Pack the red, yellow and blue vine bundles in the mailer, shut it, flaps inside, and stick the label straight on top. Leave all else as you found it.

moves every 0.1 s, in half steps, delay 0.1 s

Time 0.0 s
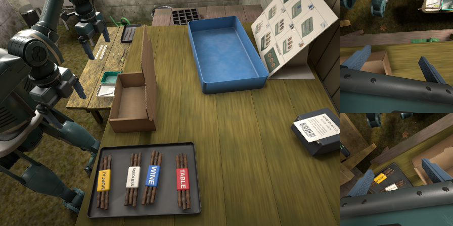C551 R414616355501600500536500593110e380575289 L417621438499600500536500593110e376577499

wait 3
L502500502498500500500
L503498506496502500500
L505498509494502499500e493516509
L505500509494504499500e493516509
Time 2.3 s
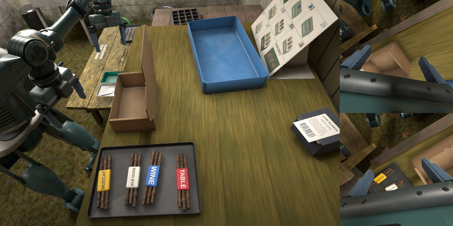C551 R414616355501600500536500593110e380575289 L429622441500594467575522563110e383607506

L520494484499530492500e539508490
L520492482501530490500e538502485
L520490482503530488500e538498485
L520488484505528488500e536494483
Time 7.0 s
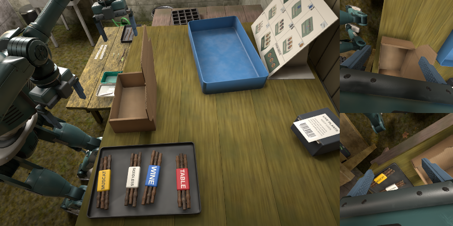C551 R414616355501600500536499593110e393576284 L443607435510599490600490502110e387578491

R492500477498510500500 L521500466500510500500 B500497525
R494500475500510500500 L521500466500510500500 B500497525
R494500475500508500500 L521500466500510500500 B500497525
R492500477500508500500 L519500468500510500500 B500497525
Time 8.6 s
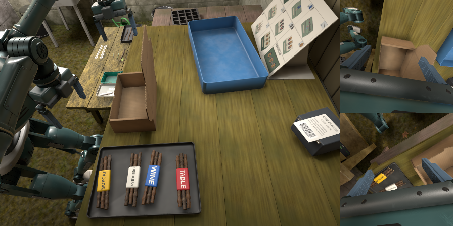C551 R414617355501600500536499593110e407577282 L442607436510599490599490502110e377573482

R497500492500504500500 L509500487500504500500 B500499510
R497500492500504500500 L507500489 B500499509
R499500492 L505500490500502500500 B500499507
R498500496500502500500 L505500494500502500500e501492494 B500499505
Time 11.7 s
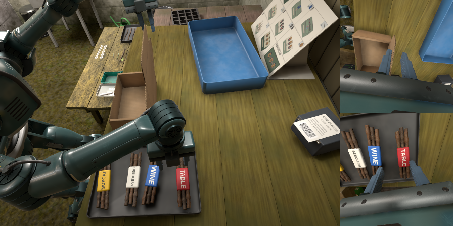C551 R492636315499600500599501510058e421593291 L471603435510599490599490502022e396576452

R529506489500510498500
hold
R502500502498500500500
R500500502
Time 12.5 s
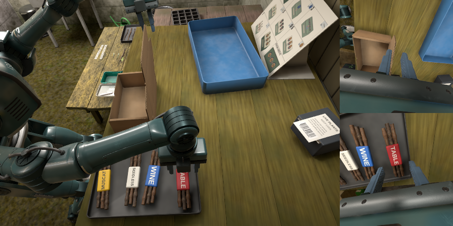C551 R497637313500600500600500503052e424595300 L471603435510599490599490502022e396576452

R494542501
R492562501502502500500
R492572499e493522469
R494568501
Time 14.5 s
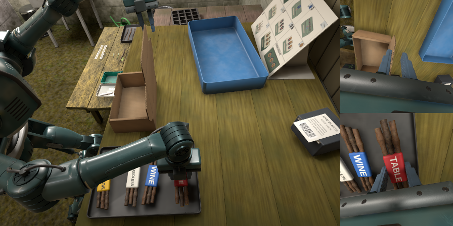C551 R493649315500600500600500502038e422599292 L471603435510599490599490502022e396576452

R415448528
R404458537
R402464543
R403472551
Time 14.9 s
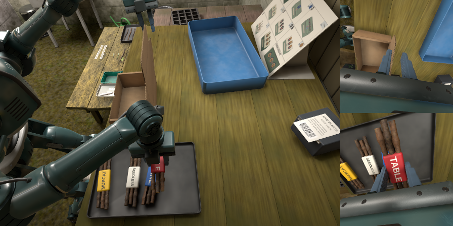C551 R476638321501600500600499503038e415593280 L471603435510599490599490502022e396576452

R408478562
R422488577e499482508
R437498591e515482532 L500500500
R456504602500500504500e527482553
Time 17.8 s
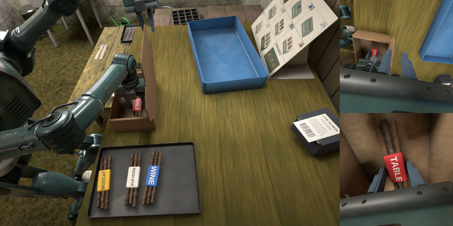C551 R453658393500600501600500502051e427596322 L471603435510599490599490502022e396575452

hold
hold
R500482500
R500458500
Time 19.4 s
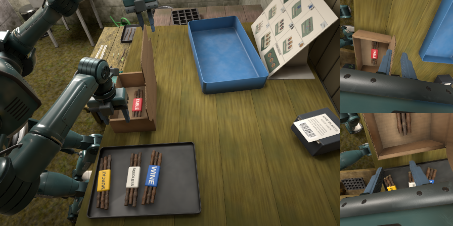C551 R444635354501600501600499507058e417586287 L471603435510599490599490502022e396576452

R474504389498496502500e442520408
R474506389
R474506389500496500500
R476506395500496500500
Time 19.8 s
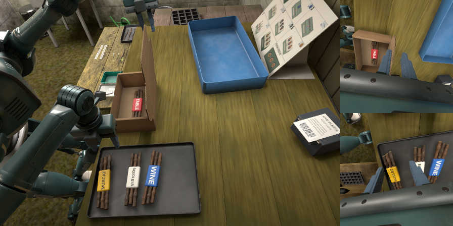C551 R438636331500600500600500509058e405591267 L471603435510599490599490502022e396576452

R482504418
R487502445498498502500
R494502473
hold
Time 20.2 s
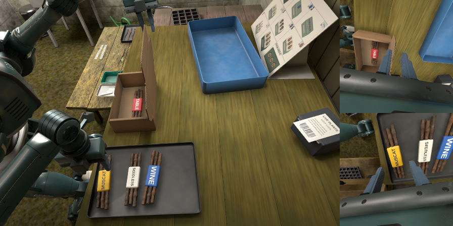C551 R434637315500600500599500511058e393597256 L471603435510599490599490502022e396576452

hold
R500500500500500500500
hold
R500502500500500500488
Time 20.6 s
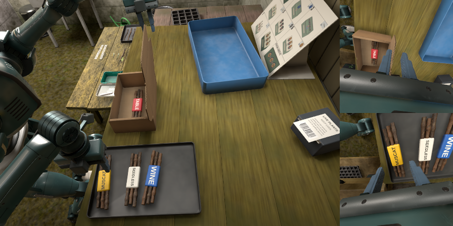C551 R434637315500600500599500511058e392598255 L471603435510599490599490502022e396576452

R500512500
R498526500
R496548500
R496566500500498500500
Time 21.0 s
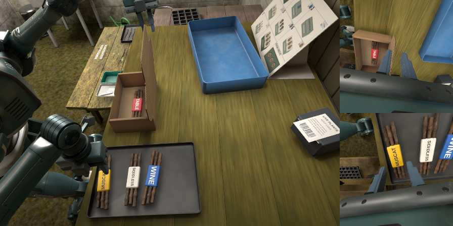C551 R434642315500600500599500511046e391600254 L471603435510599490599490502022e396576452

R496570500
R496564500e493510493
R498548500e496510496
R500532500e496506496
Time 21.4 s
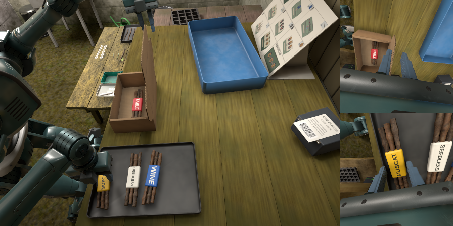C551 R433655315500600500599500512046e391602254 L471603435510599490599490502022e396576452

R500520500
R500520500500500500489
hold
hold
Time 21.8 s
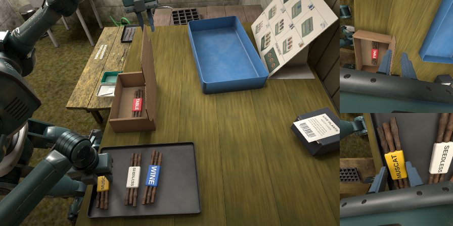C551 R433656315499600499599501512039e391602254 L470603435510599490599490502022e396576452

hold
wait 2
R504498500
R506476503
R509444515
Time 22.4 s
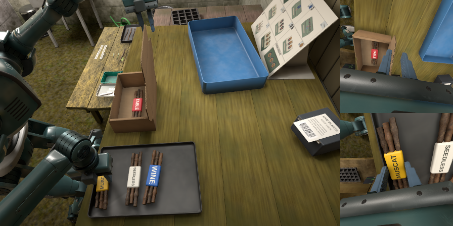C551 R433655315499600500599501512038e391602254 L471603435510599490599490502022e396576452

R509420533500502498500
R514424564500504500500
R520440588
R524454603500504500500e569448577
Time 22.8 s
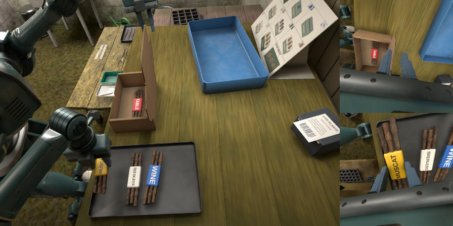C551 R436641324500600500599500511038e396597258 L471603435510599490599490502022e396576451

R526464607500504500500e564452584
R526478609500504500500e560462590
R526490611502504500500e555474594
R528498611502504498500
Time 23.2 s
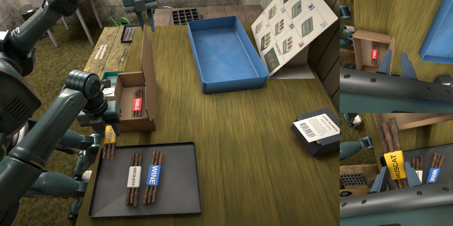C551 R441634347499600499600501508038e411587276 L471603435510599490599490502022e396576452

R528500613502504498500
R528502611500504498500
R528502611500504500500
R528502611500504500500
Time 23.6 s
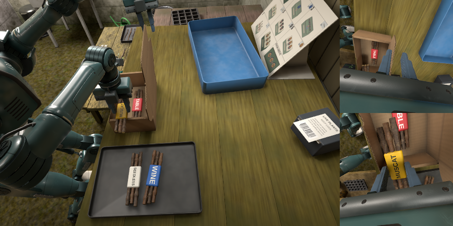C551 R447634370500600500600500505038e420584298 L471603435510599490599490502022e396575452

R526502607500504498500
R520500584502504498500
R515500556
R510500527
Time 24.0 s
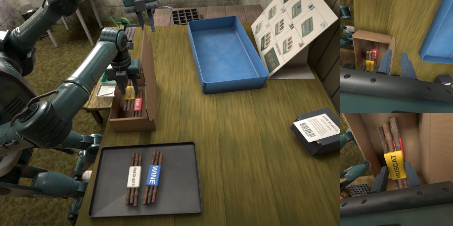C551 R452634390499600500600501502038e424585320 L471603435510599490599490502022e396575452

R503500508500500498500
hold
hold
hold
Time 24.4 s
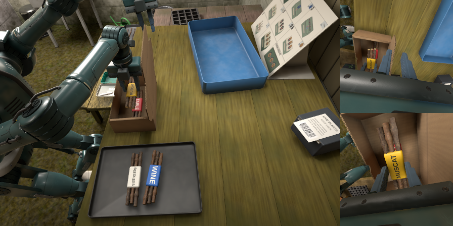C551 R452634392500600500600500502038e424585323 L471603435510599490599490502022e396575452

hold
R502520498e500500500
R502542498e506512503
R502572500e510530497
R500590500
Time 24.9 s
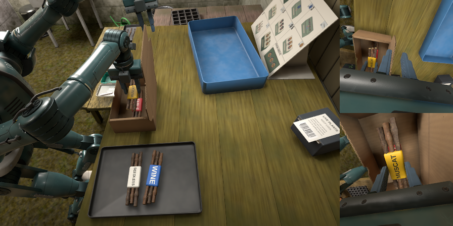C551 R453638392500600500600500502038e424586323 L471603435510599490599490502022e396576452

R498578500
R500550498500500500520
R500524500
hold
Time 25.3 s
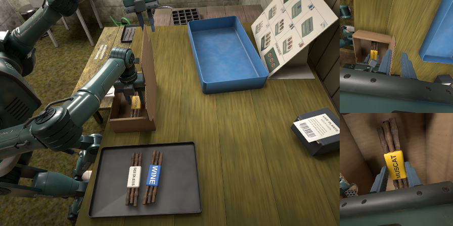C551 R453653392500600500600500502043e426593322 L471603435510599490599490502022e396575452

hold
hold
hold
hold
R500480500
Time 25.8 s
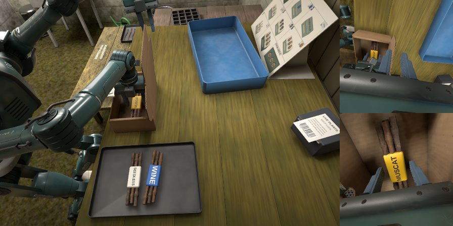C551 R453655392500600500600500502058e426594322 L471603435510599490599490502022e396576452

R500458500
R502430498
R503412492
R500416474500502502500
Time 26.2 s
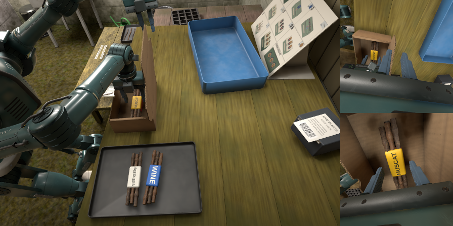C551 R453644392500600500600500502058e425588322 L471603435510599490599490502022e396576452

R501434452500504500500
R501462424500504500500
R503480402500506500500
R502490390500506502500e483494404
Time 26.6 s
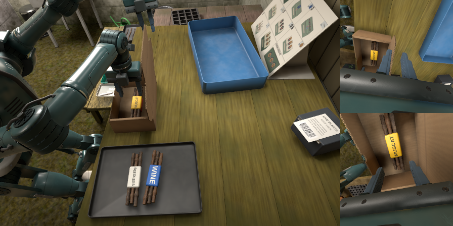C551 R453632383500600500600500500058e423584314 L471603435510599490599490502022e396576452

R501492388498506502500
R500492390498506500500
R502492390500506500500
R512494389500506500500
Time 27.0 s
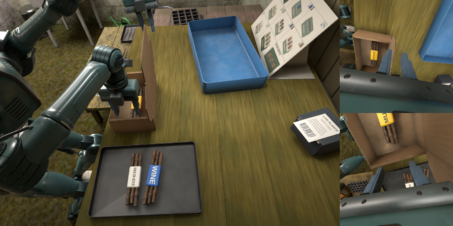C551 R453631359500600500600500495058e419584293 L471603435510599490599490502022e396576452

R524502392500506502500
R540512399498506502500
R553520405498506500500e481518462
R563524411500506500500e486512475
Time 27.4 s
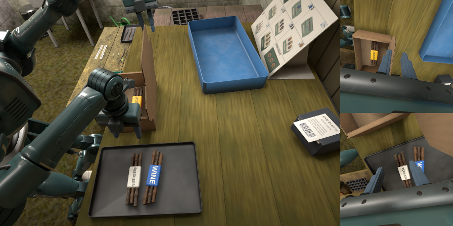C551 R458631337500600500600501491058e412588278 L471603435510599490599490502022e396576452

R562526417500506500500e495516485
R550524436498506500500e501516494
R534516459
R518506482
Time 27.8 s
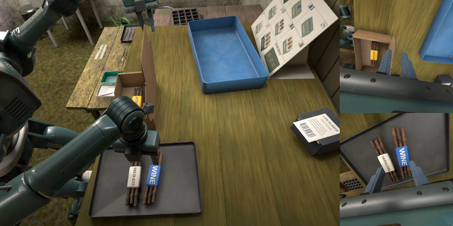C551 R470636319499600500599501486058e411591275 L471603435510599490599490502022e396576452

R505502494
hold
hold
R502512500500500500488
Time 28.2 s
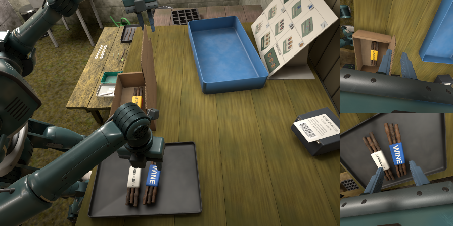C551 R472637317499600500599501486058e411592275 L471603435510599490599490502022e396576452

R502528500
R504552502
R504568502500500498500
R502572500
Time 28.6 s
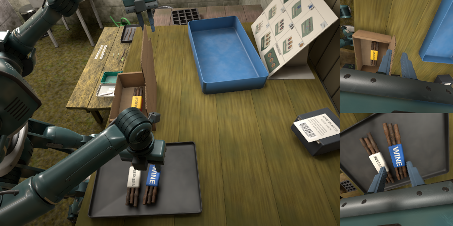C551 R472643317499600500599501486046e412594274 L471603435510599490599490502022e396576452

R500564500
R502550500
R500536500
R500518500
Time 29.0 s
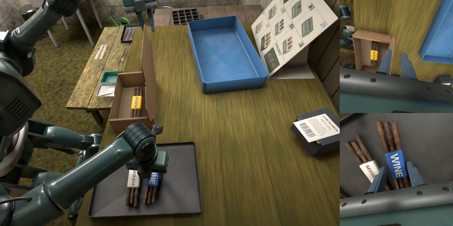C551 R473656317500600500599500486046e412599273 L471603435510599490599490502022e396576452

hold
hold
R500498500502500500489
hold
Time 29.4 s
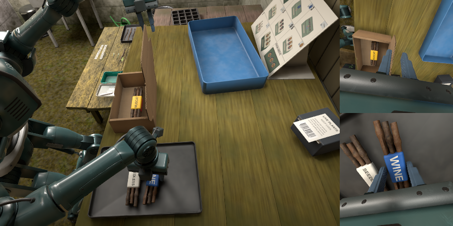C551 R473658317500600500599500486046e412600273 L471603435510599490599490502022e396576452

R500500500
hold
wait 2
R500482500
R500460500
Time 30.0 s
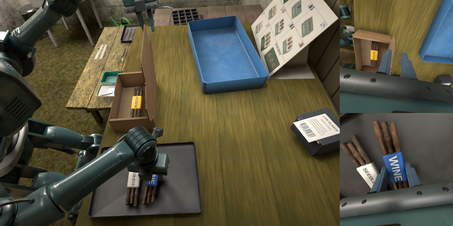C551 R472658317500600500599500486038e412600273 L471603435510599490599490502022e396576452

R500426502e497466506
R494406503
R470410515498498500500
R445430531500496500500
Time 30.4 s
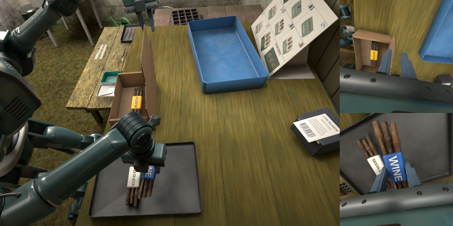C551 R471642318500600501599500486038e411595274 L471603435510599490599490502022e396575452

R435450554500494500500
R437466574500494500500
R445482593498494502500
R456488602500494502500e524474548
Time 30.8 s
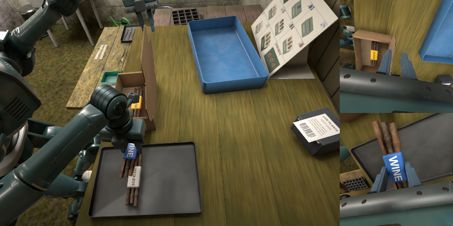C551 R459633331501600500600499490038e410590274 L471603435510599490599490502022e396576452

R466494607500494502500
R472498608500494500500
R478502610502494500500
R484504611502494500500
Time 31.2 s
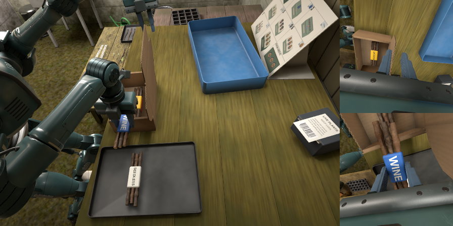C551 R452632353500600499600500495038e416585286 L471603435510599490599490502022e396576452

R492506612500494500500
R497508612500494500500e523490599
R504510611500494500500
R510512603
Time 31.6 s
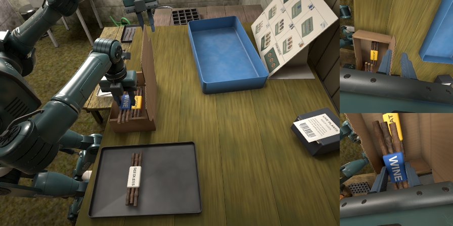C551 R450633377500600499600500499038e422583305 L471603435510599490599490502022e396575452

R512512582502496500500
R509508555
R506504527502498498500
hold
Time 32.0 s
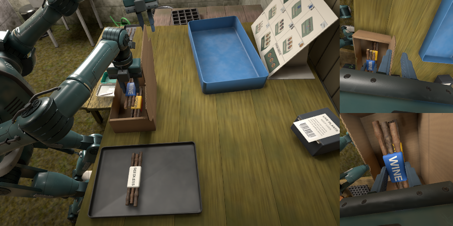C551 R452635392499600500600501501038e424585323 L471603435510599490599490502022e396575452

hold
hold
hold
R500512498
R502530498
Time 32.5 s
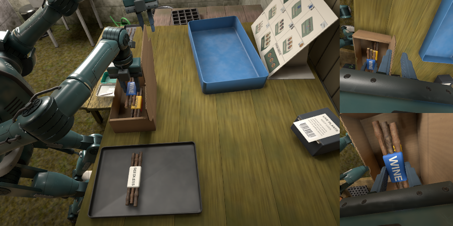C551 R453635393500600500600500502038e424585323 L471603435510599490599490502022e396575452

R502556498
R500572500
R498562500
R500540500500500500520
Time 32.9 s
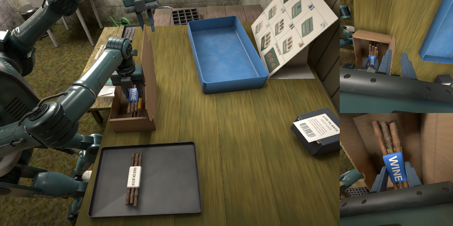C551 R453646392500600500600500502038e425590323 L471603435510599490599490502022e396575452

R500520500
hold
hold
hold
